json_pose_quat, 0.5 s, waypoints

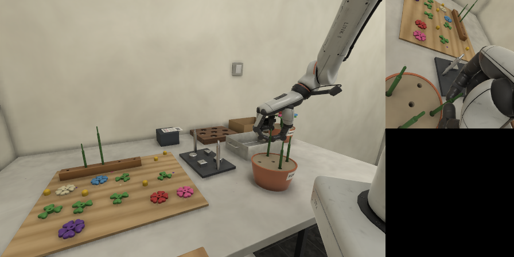R 273 -378 136, 9 2 -100, 95 30 10, 0, tips 24 52 154, 26 77 157, 9 63 92, -15 60 82, -31 58 74. Base. Camera 290 298 365, 37 -89 -27, -92 -38 -1
{"arm": {"position": [0.273, -0.378, 0.136], "rotation": [0.031, 0.590, 0.806, 0.037], "gripper": 0.000, "thumb": [0.024, 0.052, 0.154], "index": [0.026, 0.077, 0.157], "middle": [0.009, 0.063, 0.092], "ring": [-0.015, 0.060, 0.082], "little": [-0.031, 0.058, 0.074]}, "base": [0.000, 0.000, 0.000]}

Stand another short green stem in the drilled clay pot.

{"arm": {"position": [0.273, -0.378, 0.124], "rotation": [0.032, 0.590, 0.806, 0.036], "thumb": [0.024, 0.051, 0.154], "index": [0.026, 0.078, 0.157], "middle": [0.009, 0.062, 0.092], "little": [-0.030, 0.057, 0.075]}}
